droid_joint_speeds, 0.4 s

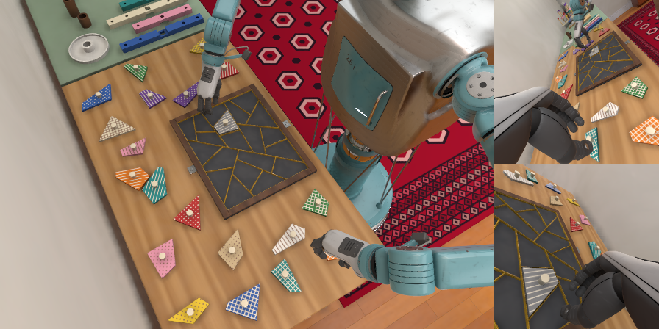R joints 51 63 -58 117 58 -52 16, 468 -235 66, 0 0 -100, 81 59 0, 24, tips 15 27 124, 21 66 125, 4 66 125. L joints 69 78 -59 105 110 -66 -45, 448 341 180, 1 0 -100, -42 91 0, 25, tips 15 -27 124, 21 -67 125, 4 -67 126. Torso joints 288. Base. Camera 707 443 986, -22 -43 -88, -88 48 -1

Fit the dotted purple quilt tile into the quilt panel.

[0.07, 0.29, 0.15, -0.53, 0.60, 0.15, -0.53, 0.75, 0.000, 0.000, 0.000, 0.000, 0.000, 0.000, 0.000, 0.003, 0.001, 0.00, 0.00, 0.00, 0.00, 0.00, 0.00, 0.00, 0.74, 0.000, 0.000, 0.000, 0.000, 0.000, 0.000, 0.000, 0.000, 0.000, -0.002, 0.000, 0.000, 0.000]
